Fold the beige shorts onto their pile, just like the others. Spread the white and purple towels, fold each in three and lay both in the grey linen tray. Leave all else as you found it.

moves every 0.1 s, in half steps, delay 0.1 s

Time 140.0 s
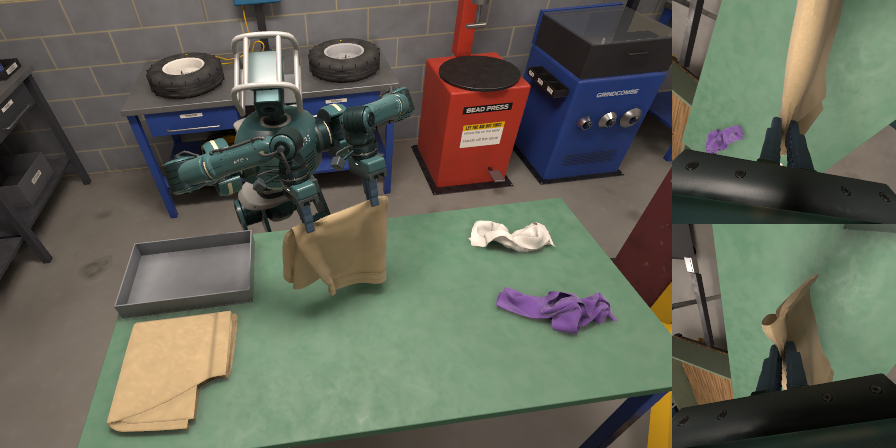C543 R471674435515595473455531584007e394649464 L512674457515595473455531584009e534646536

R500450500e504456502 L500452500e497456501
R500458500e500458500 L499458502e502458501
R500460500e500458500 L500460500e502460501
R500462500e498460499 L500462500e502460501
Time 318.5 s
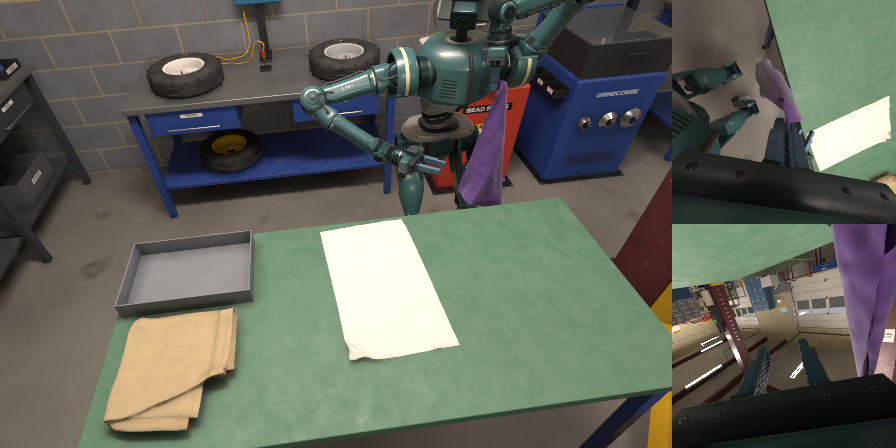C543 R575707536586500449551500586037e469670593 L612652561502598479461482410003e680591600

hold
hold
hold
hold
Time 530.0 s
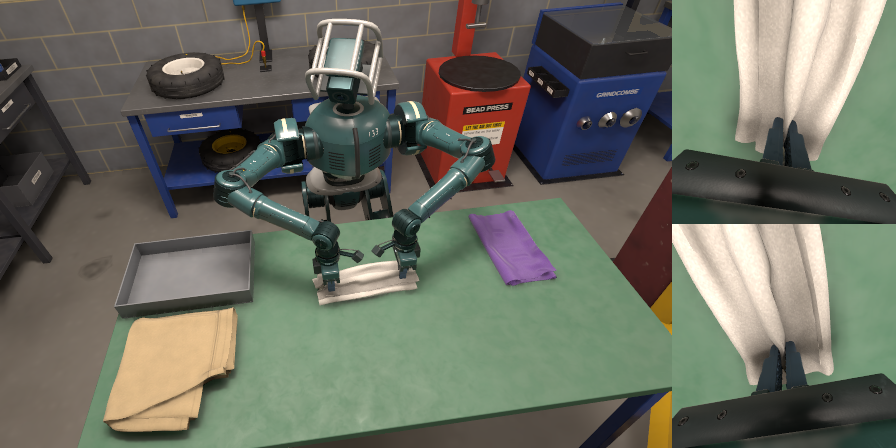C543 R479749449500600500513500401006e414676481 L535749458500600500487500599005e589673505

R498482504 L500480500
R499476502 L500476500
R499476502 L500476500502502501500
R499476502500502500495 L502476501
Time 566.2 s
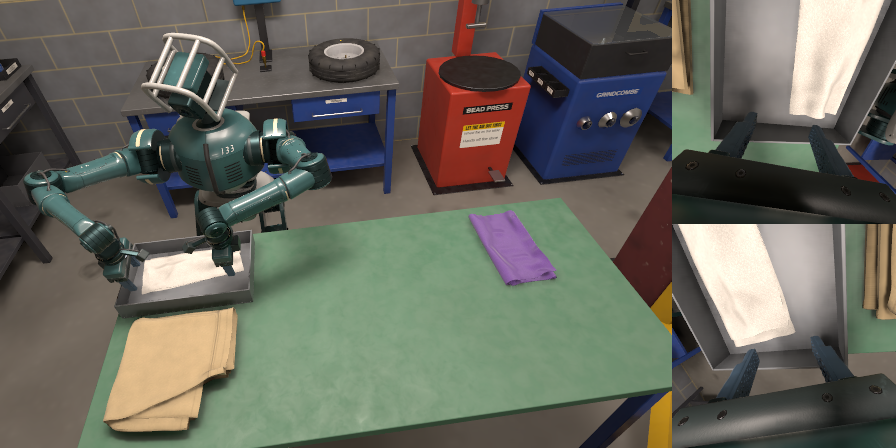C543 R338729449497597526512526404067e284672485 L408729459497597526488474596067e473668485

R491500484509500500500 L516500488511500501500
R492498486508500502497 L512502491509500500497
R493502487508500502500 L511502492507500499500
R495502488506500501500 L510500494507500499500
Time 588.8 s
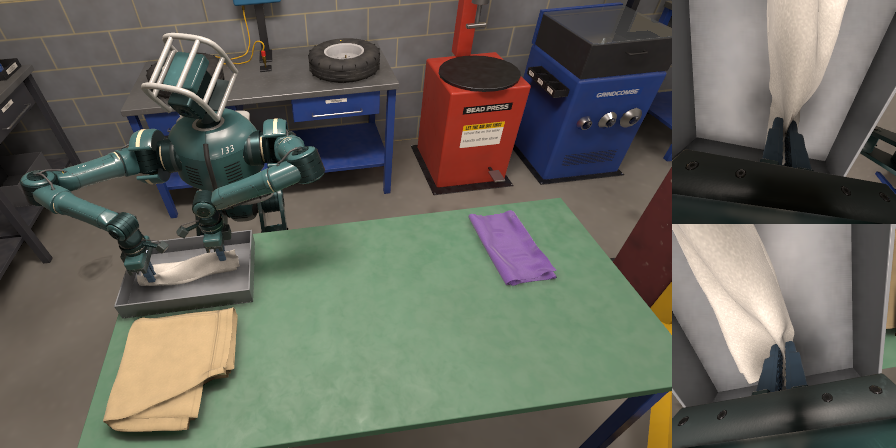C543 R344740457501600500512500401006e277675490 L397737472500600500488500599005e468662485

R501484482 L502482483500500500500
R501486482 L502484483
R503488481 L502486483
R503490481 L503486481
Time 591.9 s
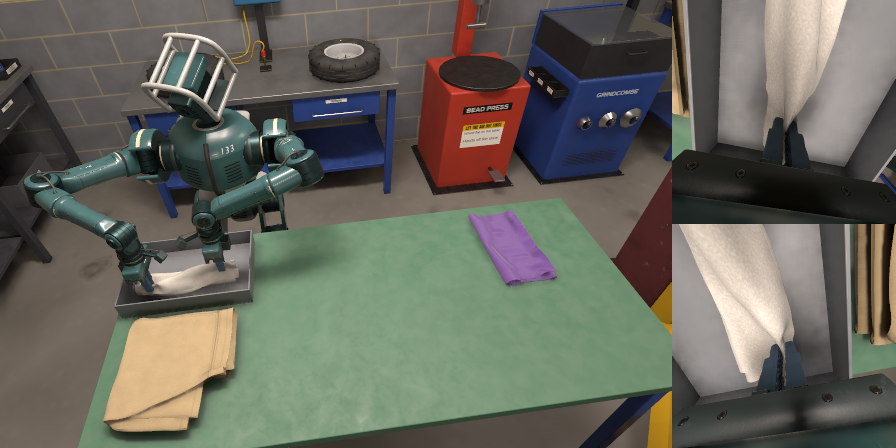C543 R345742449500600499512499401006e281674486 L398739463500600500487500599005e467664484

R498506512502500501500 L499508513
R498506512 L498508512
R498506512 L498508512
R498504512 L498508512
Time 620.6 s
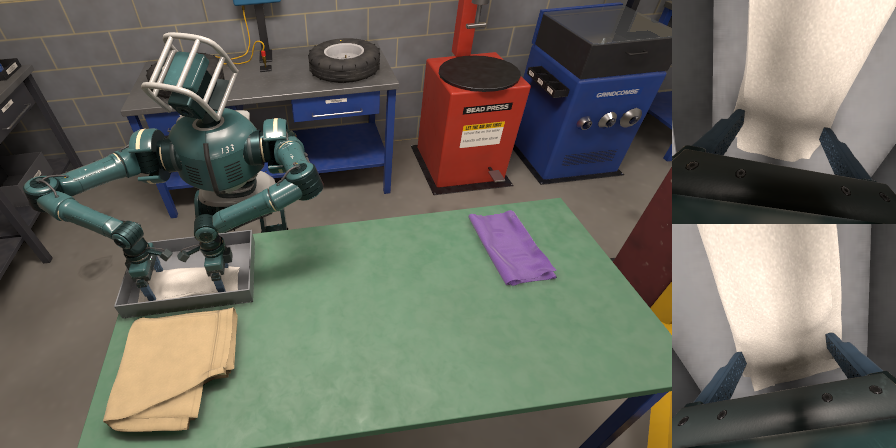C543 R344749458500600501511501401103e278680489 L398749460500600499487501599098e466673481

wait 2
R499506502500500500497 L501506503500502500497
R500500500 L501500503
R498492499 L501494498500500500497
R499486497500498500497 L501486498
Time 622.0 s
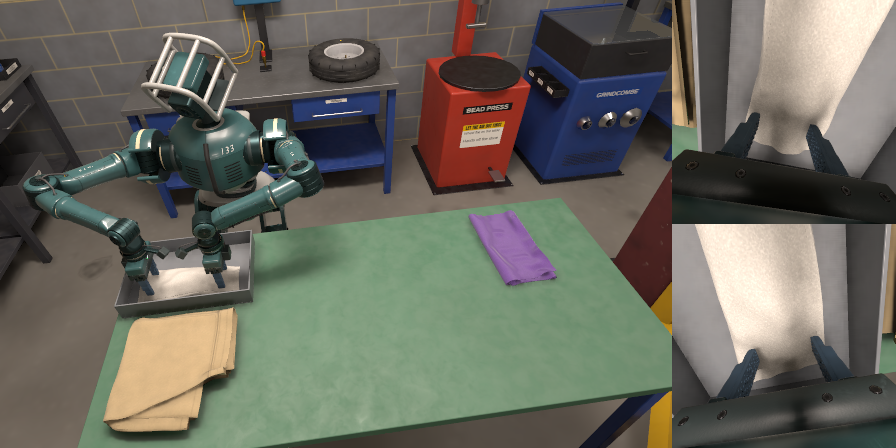C543 R345743454500600501512501401063e278678488 L398743457500600499488501599057e467671482

R505498482 L503500490
R504502489 L501502494
R501508494 L500506496
R499514497498500499497 L499512497
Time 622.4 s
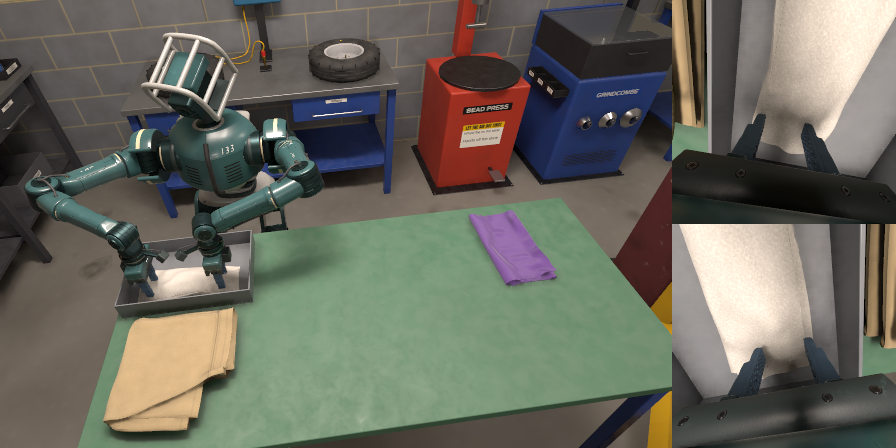C543 R346743451500600501512501401050e280678486 L399743455500600499488501599047e467671482

R500518500 L501518498
R500518500500500500500 L501520498500500500497
R500516500 L500518500
R500516500 L500516500
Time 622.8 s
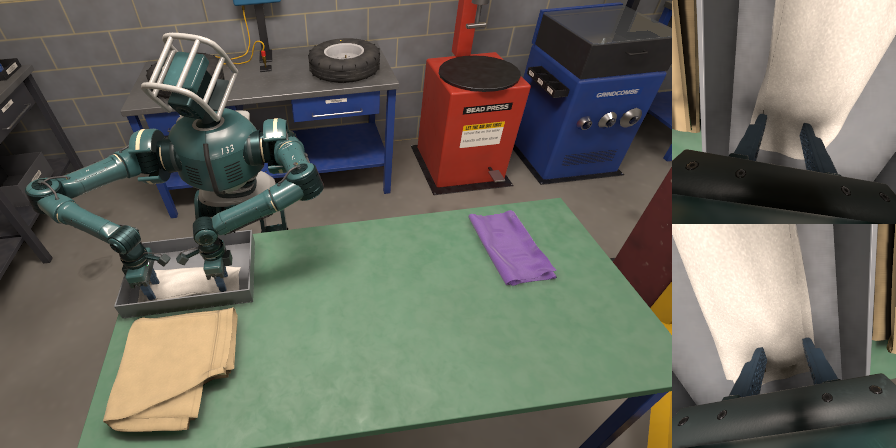C543 R346747450500600500512500401047e280679486 L399747455500600500488500599044e467673481

R500510500
R499504497500500500497 L500510500
R499504497500500500496
hold
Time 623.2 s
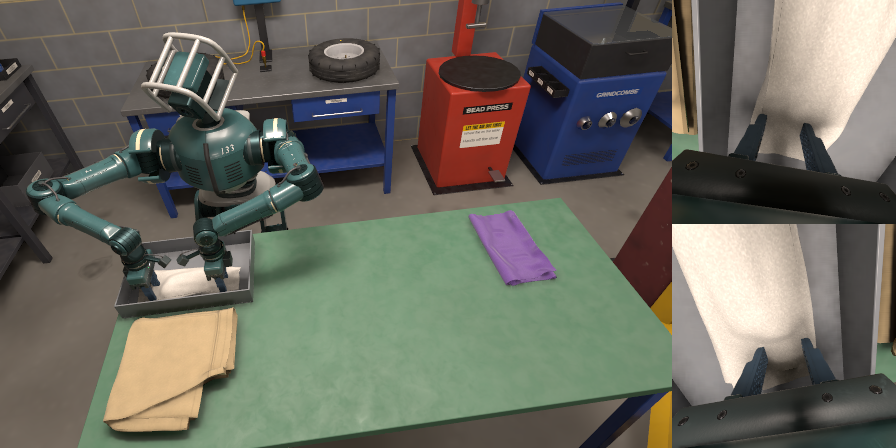C543 R346748450500600501512500401044e281680486 L399747455500600500488500599044e466673481

R500504500500500500503
hold
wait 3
R498508499
R498510499 L500512500
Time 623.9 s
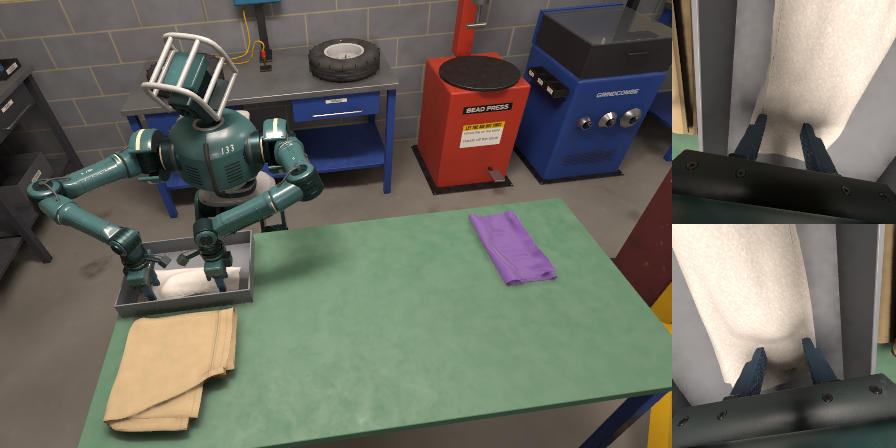C543 R346748450500600501512501401046e281680486 L399748455500600500488500599044e466674481

R500512500
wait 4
R498514499
L500514500
R500512500
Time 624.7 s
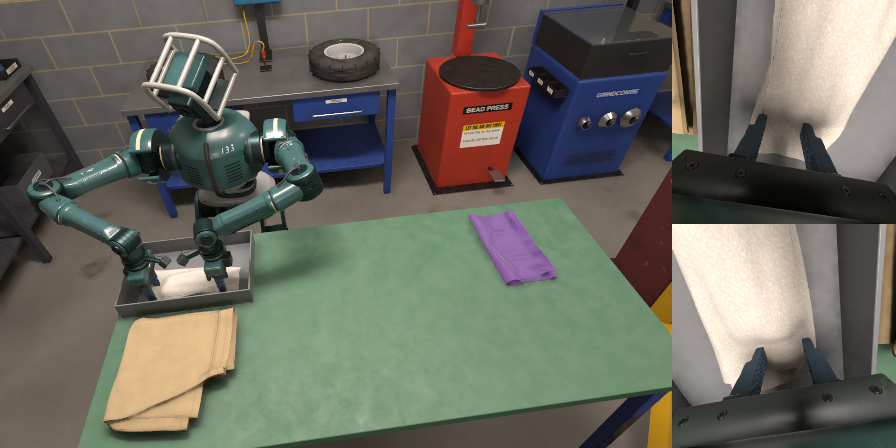C543 R346748450500600501512501401047e281680486 L399748455500600500488500599044e466674481

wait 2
L500514500502500501500
R498514499502500501500 L500514500504500500500
L500514500507500499500
R500512500503500499500 L500514500509500500500
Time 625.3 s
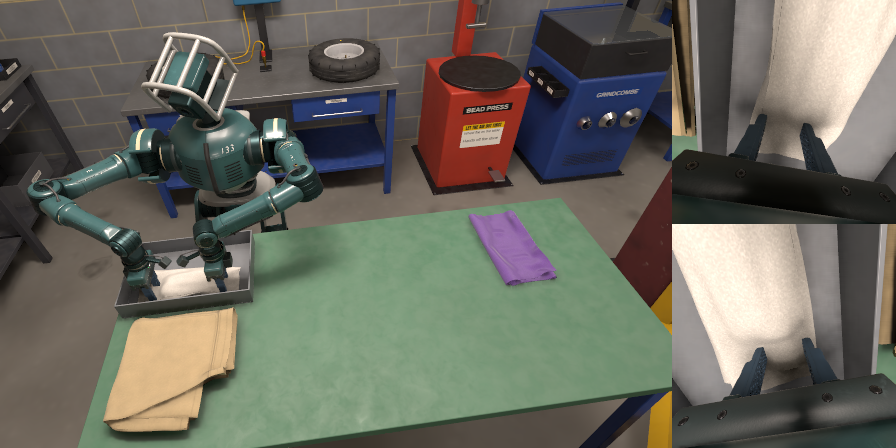C543 R346748450500600502512502401047e281680485 L399748455500600503488497599044e466674481

L500512500506500501500
R500514500
R498514499500500500500
R498512499 L500512500
hold
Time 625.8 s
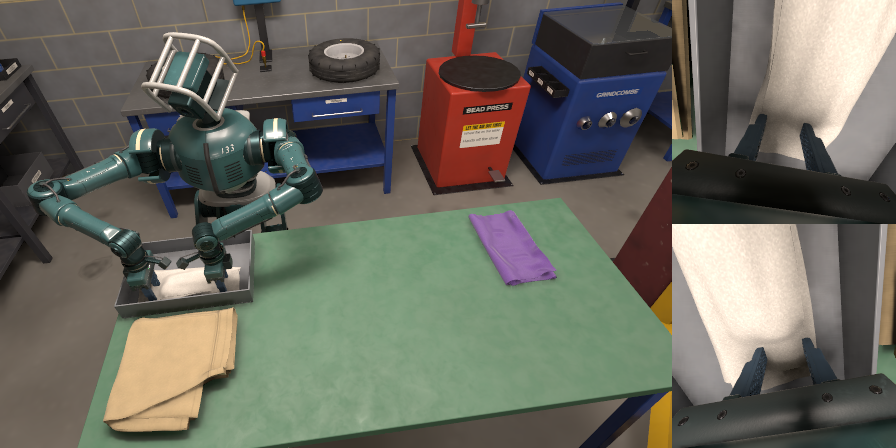C543 R346748450500600503512503401047e281681485 L399748455499600507488493599044e466675481

hold
R500514500
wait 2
R500512500502500501500 L500514500502500501500
R500514500504500502500 L500514500506500501500
R500514500504500502500 L500514500506500501500
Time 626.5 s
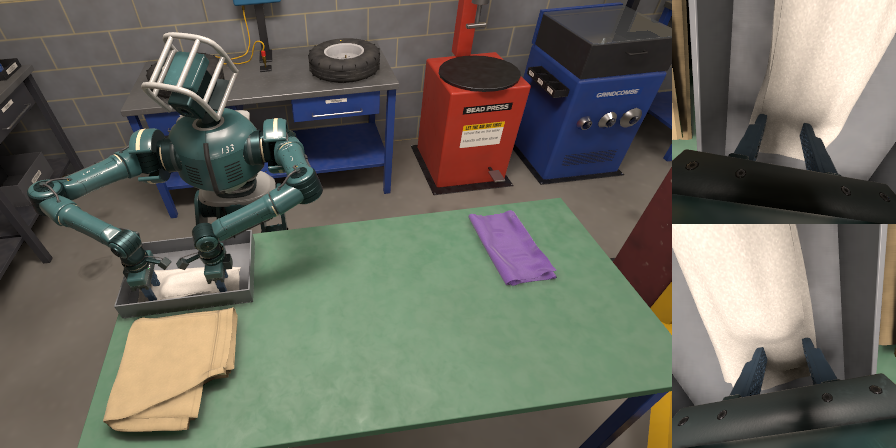C543 R346748450499600504512504401046e282681485 L399748455499600508488492599044e466676481

L500512500504500500500
R498512499503500499500
hold
R499512502503500499495 L501512503502500501496
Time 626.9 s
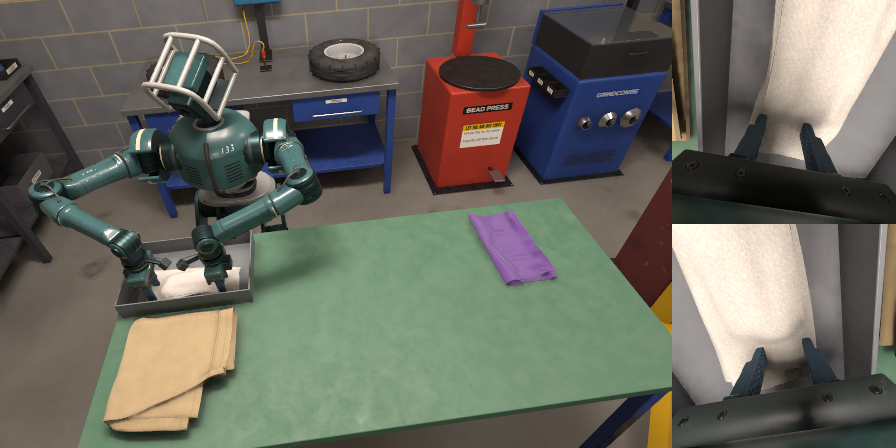C543 R346748450499600505512505401046e282680485 L399748455499600510488490599044e465676480

R498512504 L500512504
R499512506504500502490 L500512504504500500493
R498512508 L499512506
R498512508504500500496 L501512507504500500495
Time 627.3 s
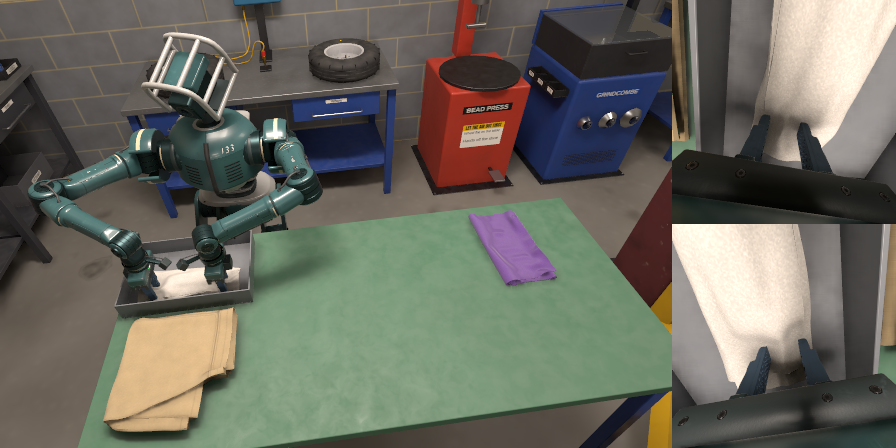C543 R346748451499600505512505401037e282681485 L399748455498599511488489599036e466676480

R498512508 L500512509506500501500
R498512508504500500495 L501512507506500501496
R497512510 L500512509507502499500
R498514508506500501494 L500512509507502499495
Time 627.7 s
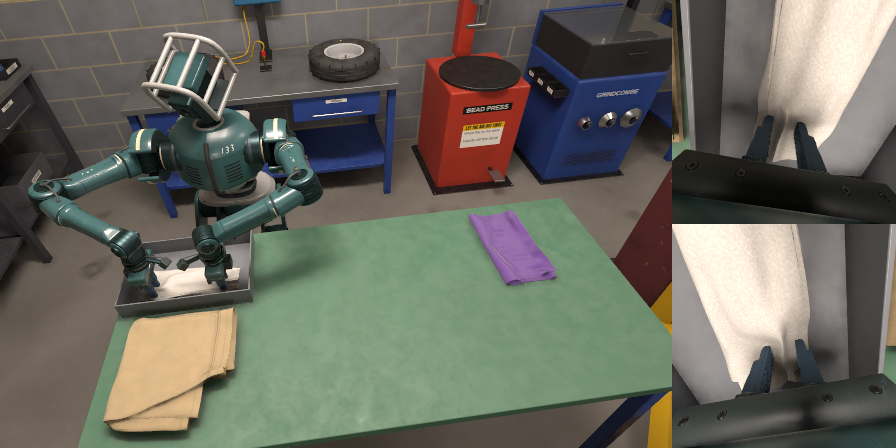C543 R346748452499600506512506401029e282681485 L399748456498599513488487598028e466677480

R498512508 L500512509507500499500
R498512508506500501495 L501510507509500500495
R497512510506500501500 L500512509509500500500
R497512510506500501495 L500512509509500500495
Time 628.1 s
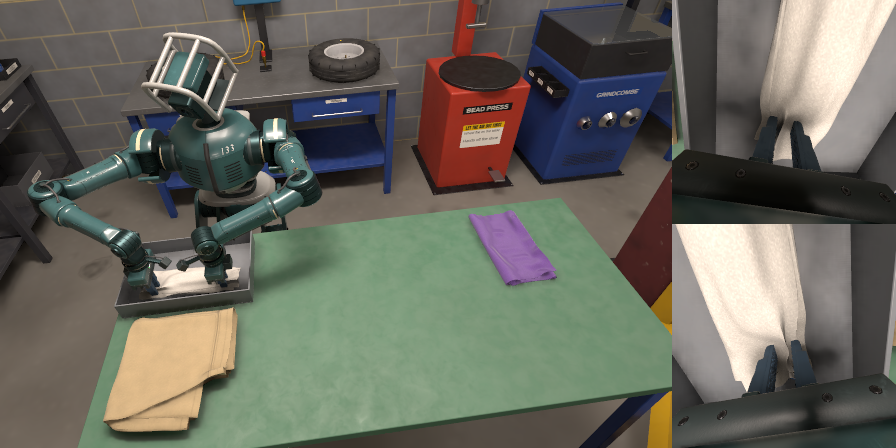C543 R346748453499600508512508401019e282681485 L398748458498598517488483598019e465677480

R497512510508500502500 L500512509511500501500
R497512510508500502494 L500510509511500501496
R497512510508500502500 L500510509
R497512510506500501497 L500510509504500500497
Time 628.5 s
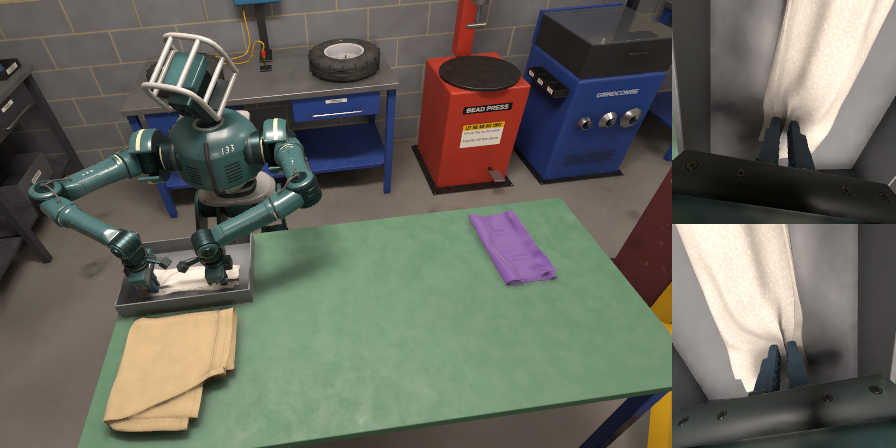C543 R345748454499599512512512401010e282681485 L398748459497597522488478597011e465679480

R498512508 L500510509
R498512508
hold
L500510504
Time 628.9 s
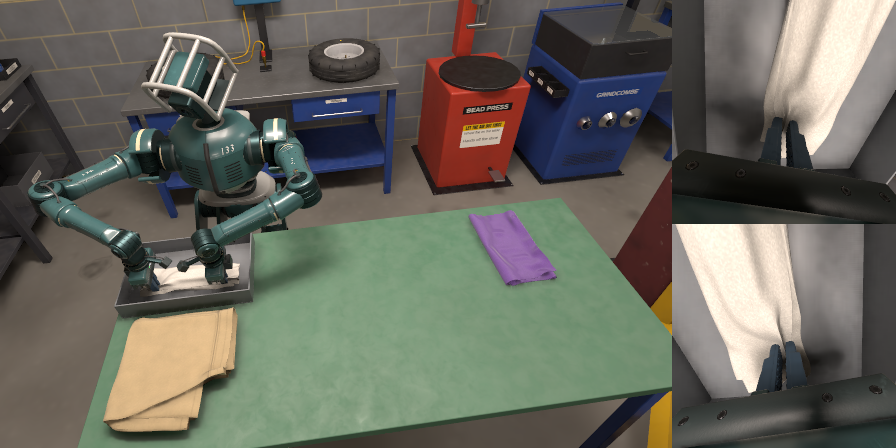C543 R345748455498599513512513402007e282681485 L398748460497597523488477597008e465679480

hold
L501512503
L501512503
hold
hold
R498514504
hold
R498512504
hold
hold
hold
hold
hold
hold
hold
R498514504
hold
hold
R499512502
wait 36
R498510504 L501508503
R498504504 L501504503500500500500
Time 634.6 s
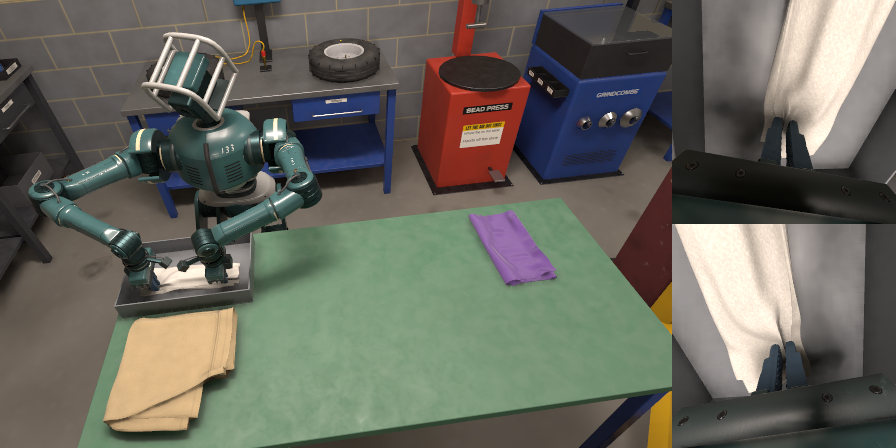C543 R345748455498599513512513402007e282681485 L398748460497597523488477597008e465679480

R498498504 L500498504
R498494504500498500495 L500494504498500499500
R498488504 L500488504
R499484502 L498484504497500501495
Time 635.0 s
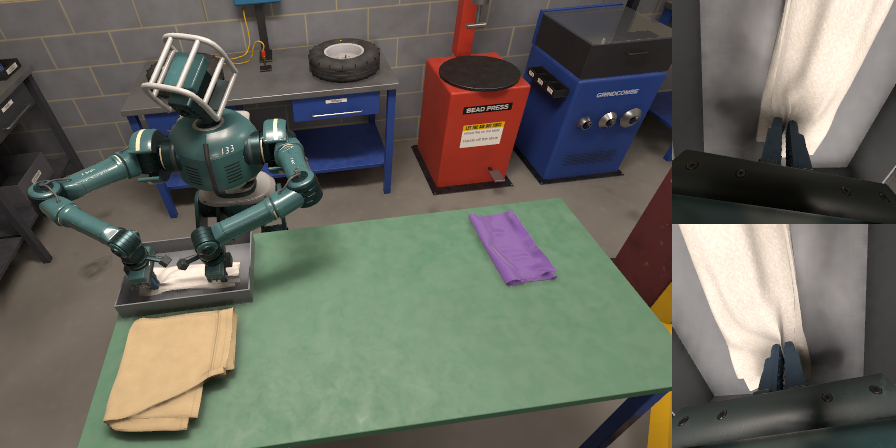C543 R345748456498599513512513402004e281681485 L398747461497597522488478597007e466678480

R501482503 L499484502496500500500
R501484503 L499484502
R499486502 L501484503498500499500
R499486502 L501486503498500499500
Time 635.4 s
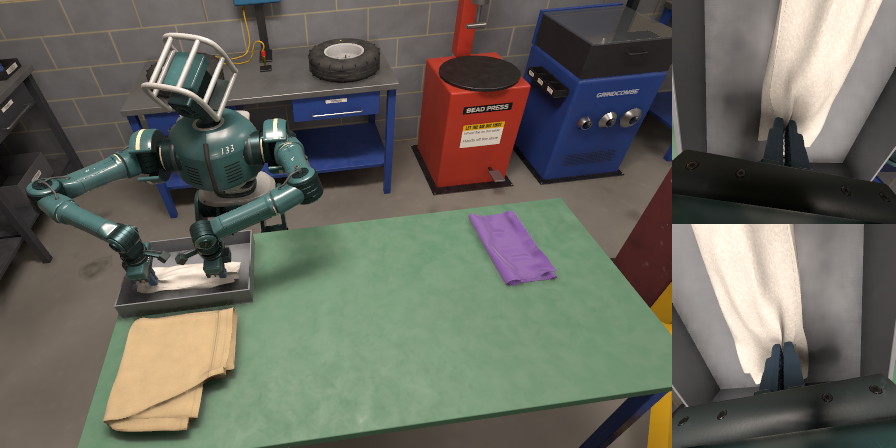C543 R345744457498599513513513402002e281679486 L398743461498598520488480597004e466676481

R499488502 L499488502
R499490502 L499492502497500501500
L499496502
hold
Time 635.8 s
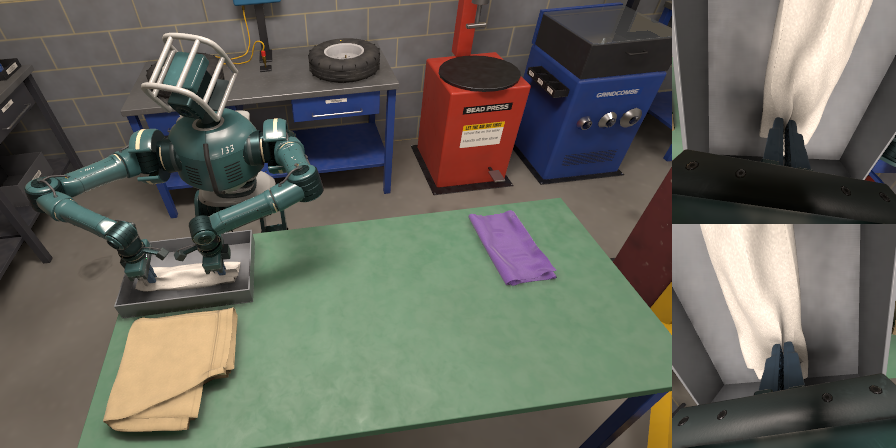C543 R345741457498599513513513402002e281678486 L398741462498598518488482598004e467674481

hold
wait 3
R502494501 L499494502
R501488503498500499500 L500488504498500499500
R500484504 L499484506
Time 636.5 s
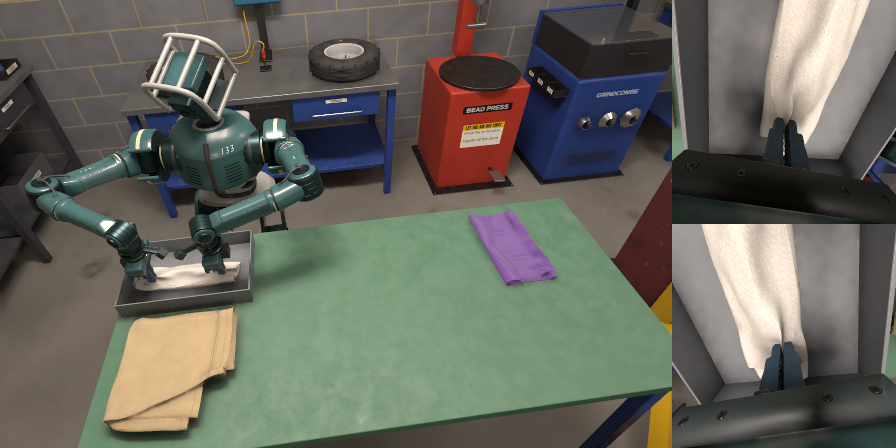C543 R345740457498599513513513402002e281678486 L398740462498598518488482598004e467674481

R499482506497500501500 L499484506498500499500
R501480507 L501480507496500498500
R501478507 L501478507496500500500
R499476506498500499500 L498478508
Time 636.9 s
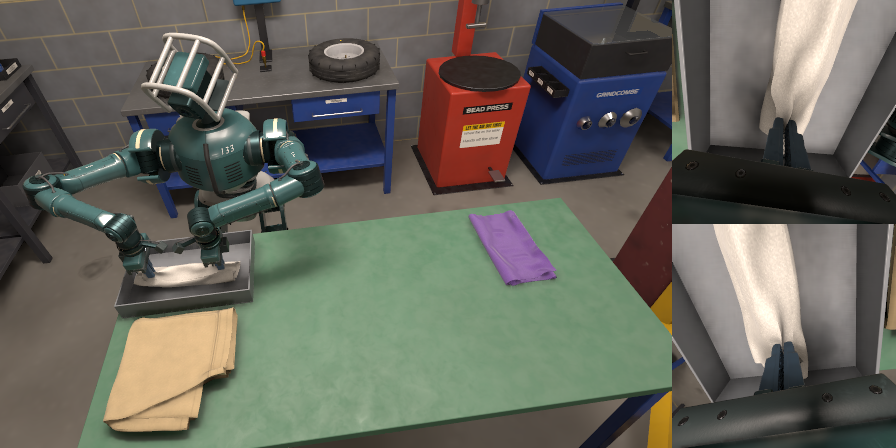C543 R345736458498599511513512401002e280676487 L398736464499599515488485598004e467671482

R499476506 L498478508497502501500
R499476506498500499500 L498476508496502498500
R501478507497502501500 L499478506496500498500
R501480507 L499480506
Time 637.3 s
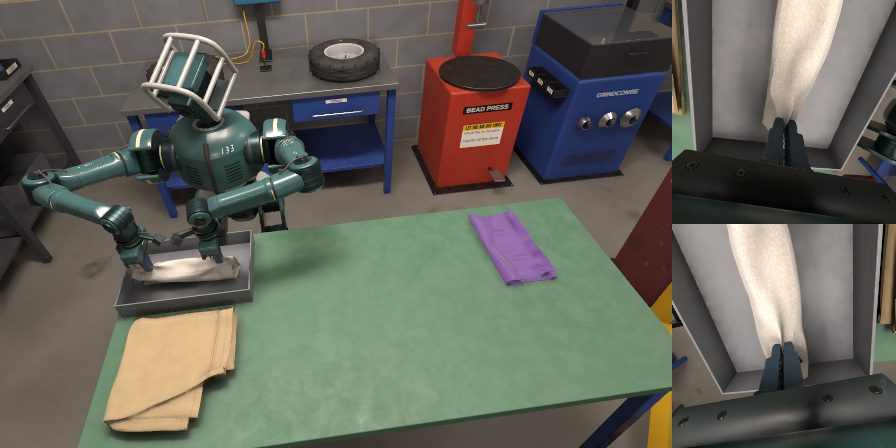C543 R345731460499599510512510401002e279674489 L397731465499599513488487598004e468668483

R500480504498500499500 L501482507497500501500
R500482504 L499484506496500500500
R500488504 L500486504
R499494502 L499492502
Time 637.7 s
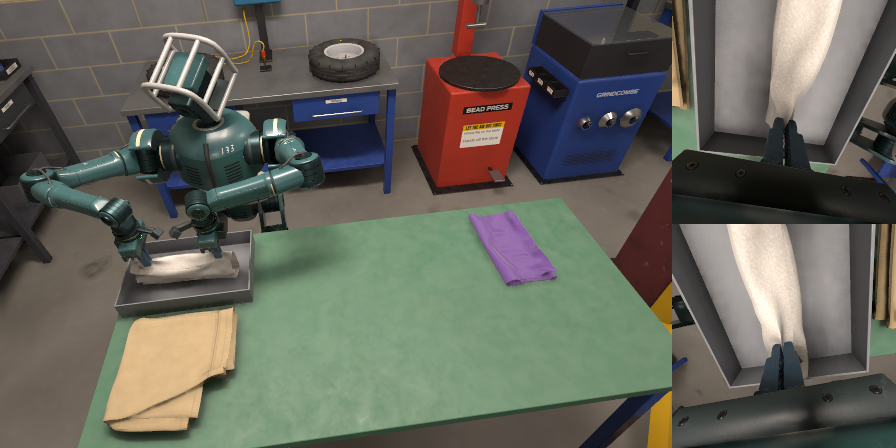C543 R345727461499600509512509401002e278673490 L397727467499599511488489599004e468665484

R500498500
hold
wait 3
R500492500497500501500 L501492503
R499482502e500486504 L501484503
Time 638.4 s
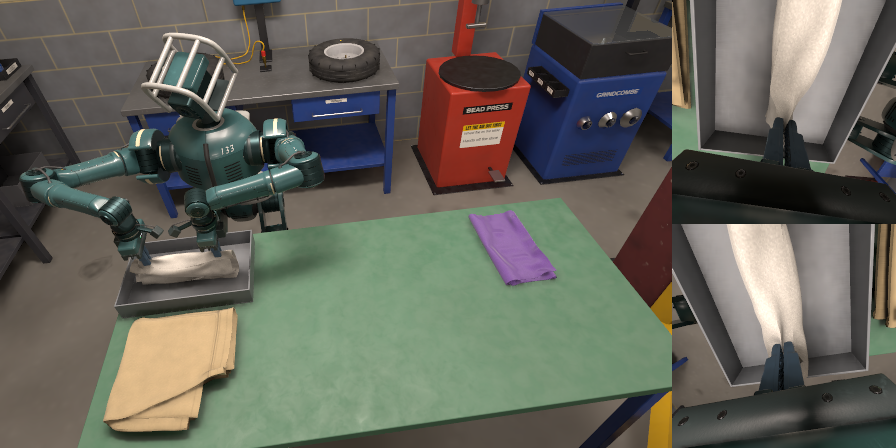C543 R345726461499600509512509401002e278673490 L397726467499599511488489599004e468665484

R500476504e503484504 L501476503497500501500
R500474504e500488504 L500474504
R500472504e500488504 L499472506498500499500
R499470506 L500470509498500499500
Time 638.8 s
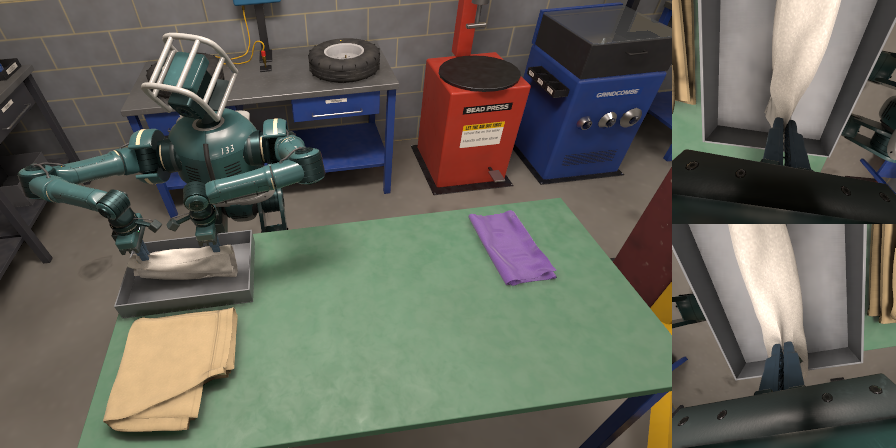C543 R345721462499600508512508401002e278670491 L397721468499600509488491599004e469663485

R498470508498500499500 L499470511498500499500
R499470511 L499470511497500501500
R498470512 L498470512497500501500e500476512
R498470512497500501500 L499472513498500499500
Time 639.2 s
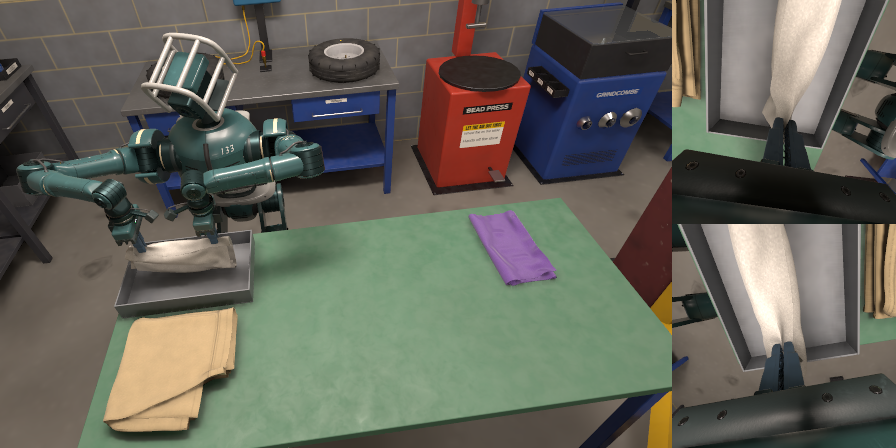C543 R344714464499600507512507401002e277667492 L397714470499600508488492599004e469659487

R498472515 L498472515498500499500
R498474517 L498472517
R499474518 L498474520498500499500
R498476520 L497478521
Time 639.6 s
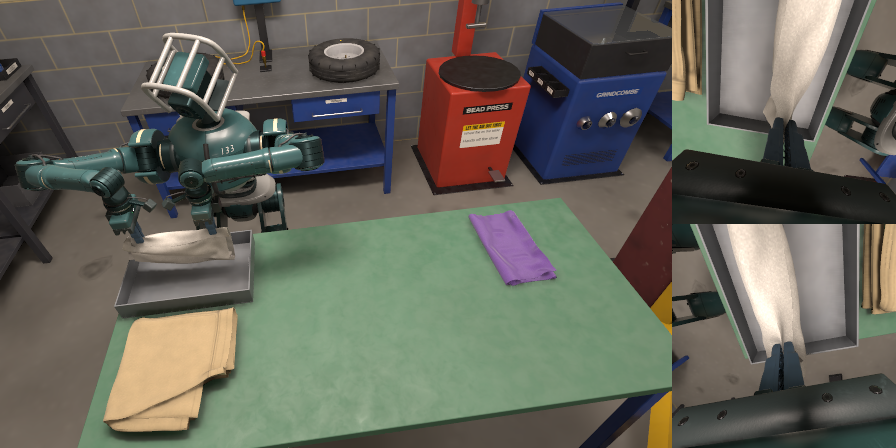C543 R344708467499600506512506401002e277665494 L396708473499600506488493599004e469655489

R497480519498500499500 L497480521
R497482519 L498482520
R498486517 L498484517
R499488513 L498488515497500501500
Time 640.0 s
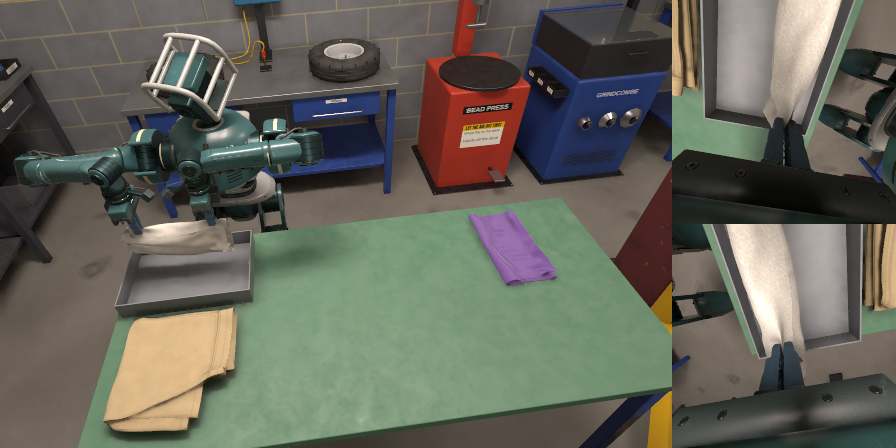C543 R344704471500600505512505401002e275664496 L396704478500600506488494599004e469652491

R500492509
L499498502500500500500
hold
L500500500
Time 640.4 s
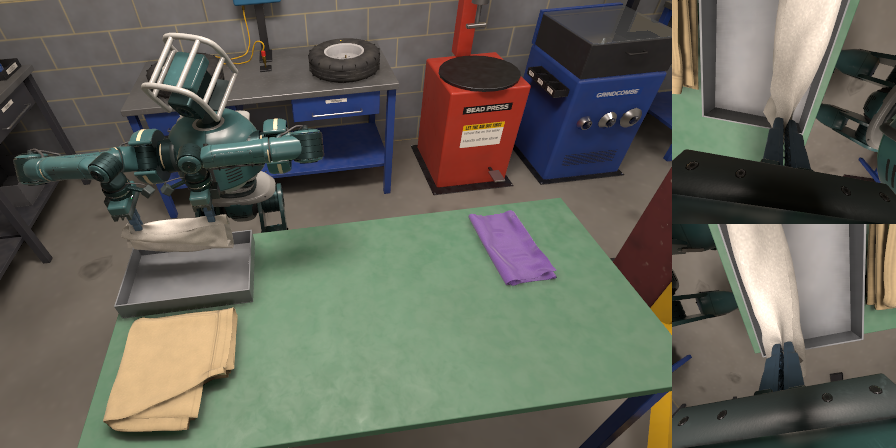C543 R343702473499600505512505401002e275663497 L396702479499600505488495599004e469651491

hold
hold
hold
hold
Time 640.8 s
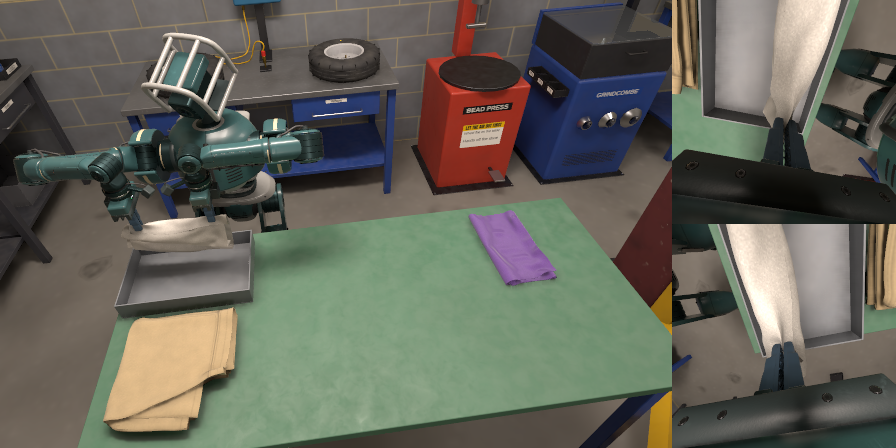C543 R343702473499600505512505401002e275663497 L396702479499600505488495599004e469651491

hold
R507492504 L508492502
R517484507 L517482507
R522476510 L525476509
R525476512e519474494 L526474510
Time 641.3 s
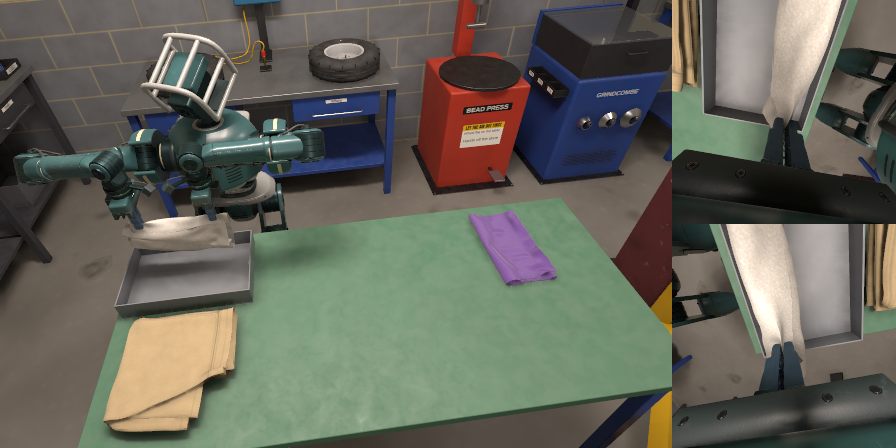C543 R345701474499600505512505401002e276662496 L397701480499600505488495599004e471650492

R528478511 L528476511
R533480511500498500500 L534480512
R537484511 L540486511
R542490512 L540490511
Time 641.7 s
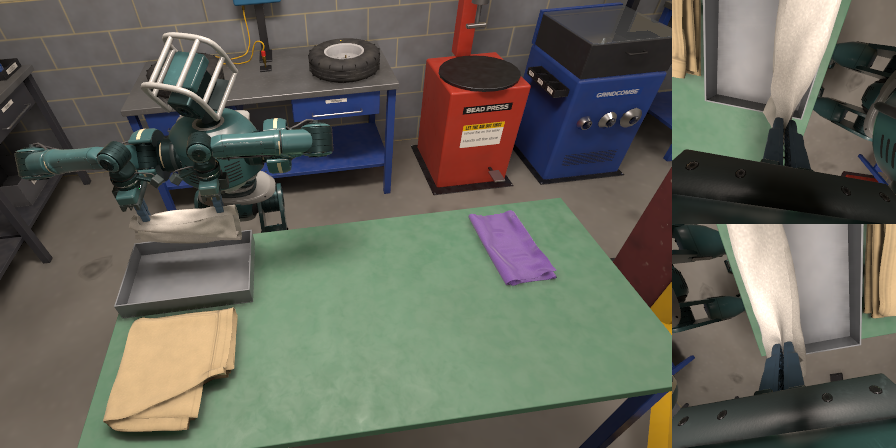C543 R350696476499600505512505401002e281657494 L403696482499600505488495599004e477649496

R544492511 L543492510
R546494512 L546494512
R548494513 L548494513
R548496513 L549494511e538506530
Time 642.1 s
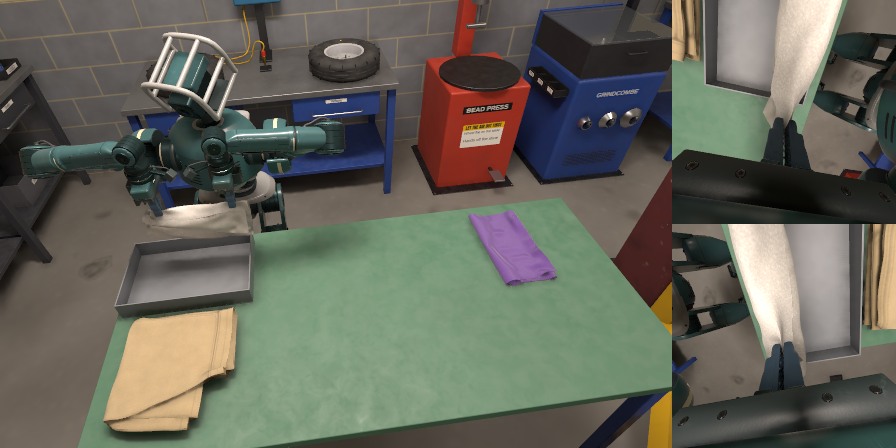C543 R361694478499600505513505401002e289653490 L413694485499600505488495599004e485651501

R546496512 L549496511
R546496512e539480492 L549496511
R548498513 L546498512
R546498512 L544498511
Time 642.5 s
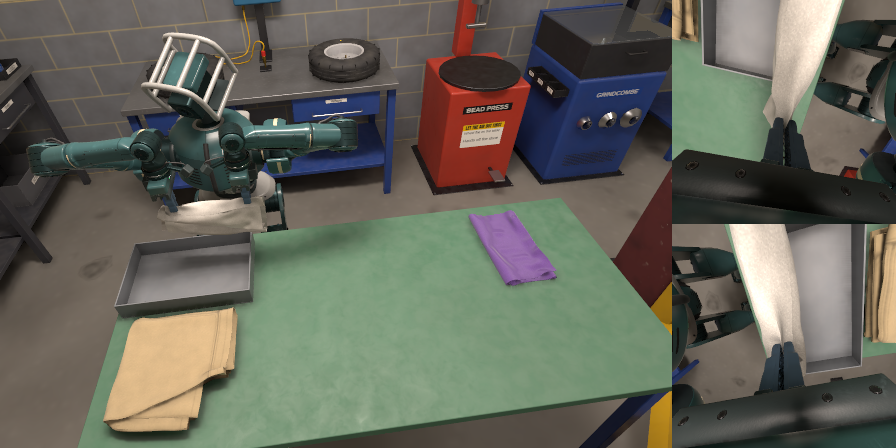C543 R371693481499600505513505401002e298649487 L424693487499600505488495599004e494653507

R543498510 L543498510
R539498508501500498500 L539498508
R535500508 L535500508
R528500507 L529500505
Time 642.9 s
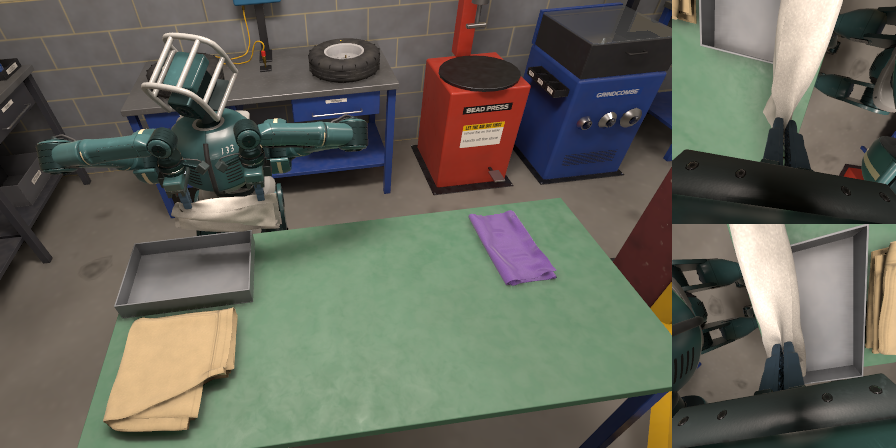C543 R381692483499600505513505401002e306647485 L433692490499600505488495599004e501657513

R516500504 L517500502
hold
R500500500
hold
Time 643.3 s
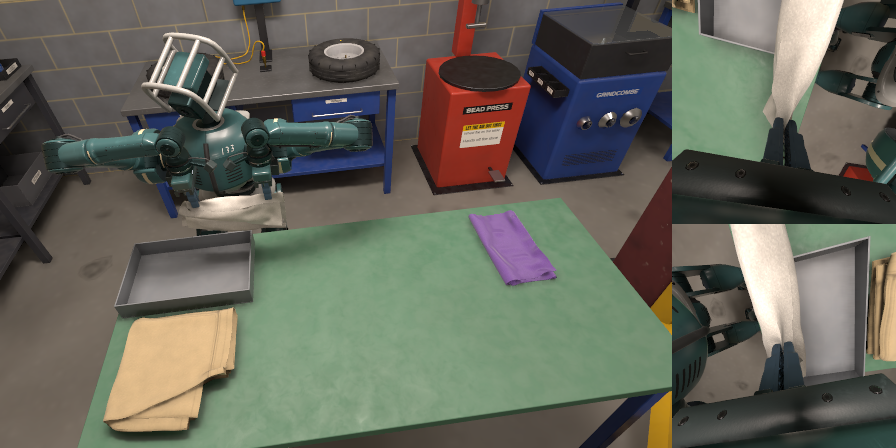C543 R385693484499600505513505401002e310646484 L437692490499600505488495599004e504659515

hold
hold
R494500499 L494500499
R487500499 L487500499
R482500499 L482500499
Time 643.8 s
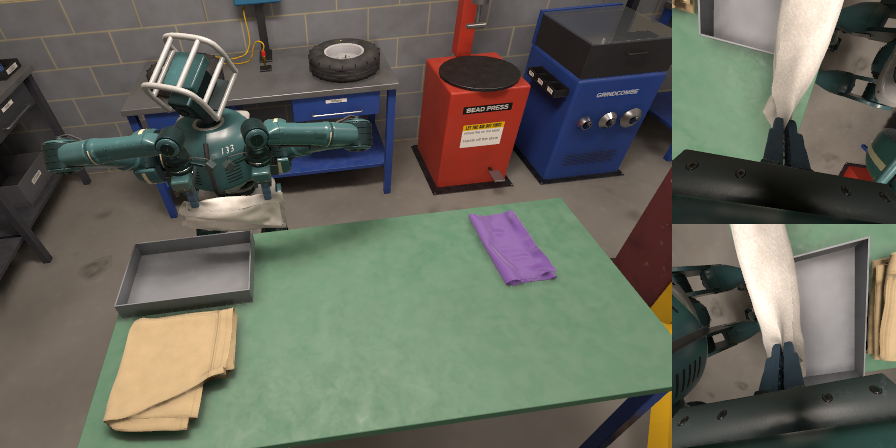C543 R384693484499600505512505401002e310646484 L437692490499600505488495599004e503659515

R482500499 L482500499
R480500498 L482500499e488486493
R480500498 L482500499
R480500498 L479500500
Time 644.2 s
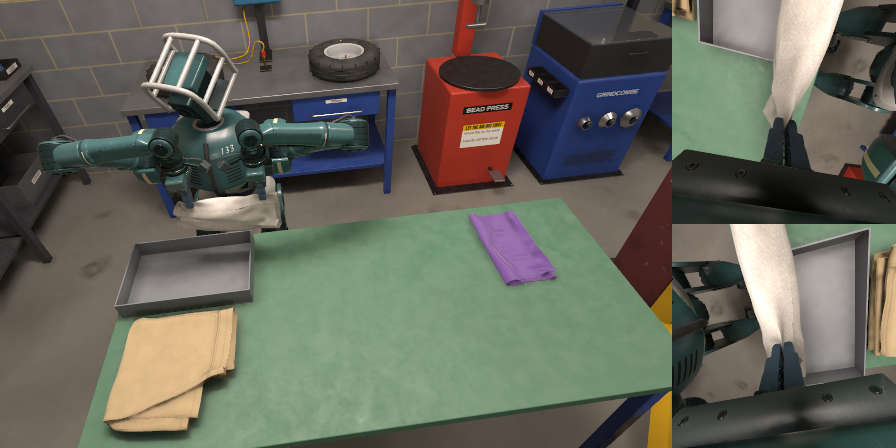C543 R380693484500600505512505401002e306647485 L433692490499600506488494599004e501657513

R480502498 L479502500
R478502499 L480502498
R478500499 L479500497
R478500499e480498512 L478500499
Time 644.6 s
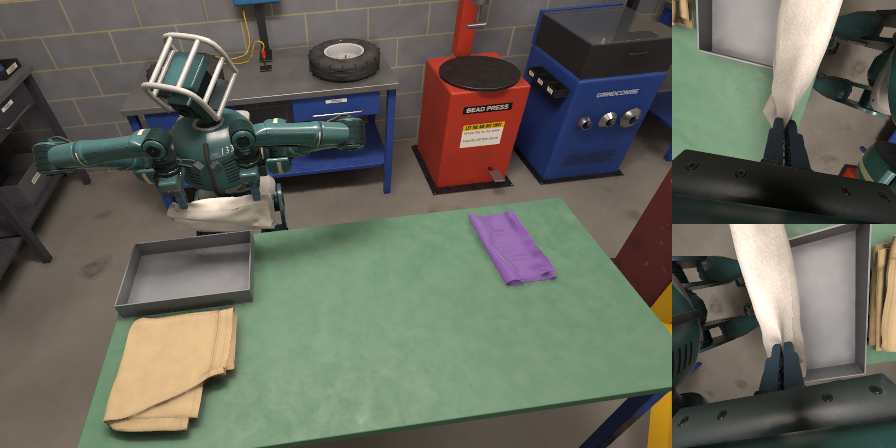C543 R376693484500600505513505401002e301648486 L428693490499600505488494599004e498655510

R478502499 L477502501
R478502499 L477502501
R476504498 L478502499
R478504499 L478502499
